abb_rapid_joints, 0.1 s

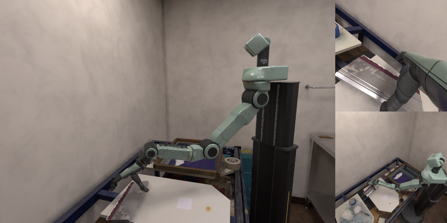R joints 11 42 62 -9 -68 27, 830 -158 59, 5 11 -99, 81 -58 -2, 115, tips 20 -42 127, 27 154 128, 5 154 129, -16 154 125. Torso joints 728. Camera 1008 742 671, -42 -89 -19, -90 44 -4
MoveAbsJ [11.5,41.6,61.8,-9.4,-68.2,27.0], vmax, fine, tool0;
g_MoveTo 115.2;
Set_thumb [19.6,-42.3,126.7];
Set_index [27.0,153.6,127.8];
Set_middle [4.8,154.3,128.7];
Set_ring [-16.3,154.3,124.5];
Set_torso [728.0];

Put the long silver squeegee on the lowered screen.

MoveAbsJ [11.8,41.2,60.6,-9.3,-66.6,27.0], vmax, fine, tool0;
Set_thumb [19.6,-32.2,135.9];
Set_index [27.0,143.4,137.0];
Set_middle [4.8,143.6,137.8];
Set_ring [-16.3,143.1,134.6];
